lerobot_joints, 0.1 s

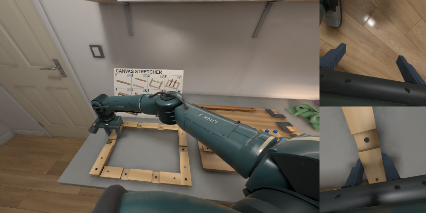R joints 80 -11 -99 41 -90 78 -103, 534 73 851, -3 1 -100, 42 91 0, 39. L joints -15 31 -55 41 -146 8 -153, 21 369 402, 1 -1 -100, -1 100 -1, 110. Torso joints 403. Base. Head -20 39. Camera 110 -29 1342, 73 -27 -63, -34 -94 0
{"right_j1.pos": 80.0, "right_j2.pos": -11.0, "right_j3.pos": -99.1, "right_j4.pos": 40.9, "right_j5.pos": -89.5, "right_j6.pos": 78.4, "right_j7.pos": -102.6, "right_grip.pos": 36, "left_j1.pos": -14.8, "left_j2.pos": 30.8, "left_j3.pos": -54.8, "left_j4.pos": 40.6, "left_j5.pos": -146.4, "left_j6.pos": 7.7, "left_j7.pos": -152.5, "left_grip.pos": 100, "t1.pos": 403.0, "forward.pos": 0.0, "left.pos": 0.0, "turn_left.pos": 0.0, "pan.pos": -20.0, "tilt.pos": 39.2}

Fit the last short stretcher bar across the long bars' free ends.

{"right_j1.pos": 79.8, "right_j2.pos": -10.9, "right_j3.pos": -99.4, "right_j4.pos": 41.2, "right_j5.pos": -90.0, "right_j6.pos": 77.9, "right_j7.pos": -102.1, "right_grip.pos": 0, "left_j1.pos": -14.8, "left_j2.pos": 30.8, "left_j3.pos": -54.8, "left_j4.pos": 40.6, "left_j5.pos": -146.4, "left_j6.pos": 7.7, "left_j7.pos": -152.5, "left_grip.pos": 100, "t1.pos": 403.0, "forward.pos": -0.1, "left.pos": -0.2, "turn_left.pos": 0.0, "pan.pos": -19.9, "tilt.pos": 39.3}
